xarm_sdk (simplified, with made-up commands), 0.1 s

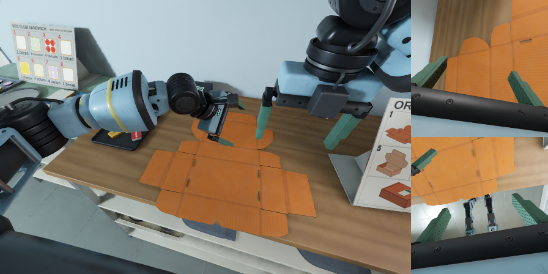R 422 -95 273, 0 0 -100, 0 -100 0, 110. L 583 9 141, 40 -62 -68, -78 17 -60, 110. Base. Camera 176 17 491, 69 14 -71, 20 -98 0
right.set_servo_cartesian([421.7, -95.0, 272.5, -179.9, 0.0, 0.0])
right.set_gripper_position(850)
left.set_servo_cartesian([582.7, 8.7, 140.8, -138.5, -24.5, -122.1])
left.set_gripper_position(850)
base.move(0.0, 0.0, 0.0)

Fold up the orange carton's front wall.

right.set_servo_cartesian([421.8, -95.0, 272.6, -179.9, 0.0, 0.0])
left.set_servo_cartesian([562.5, 17.8, 124.0, -151.5, -27.5, -111.9])
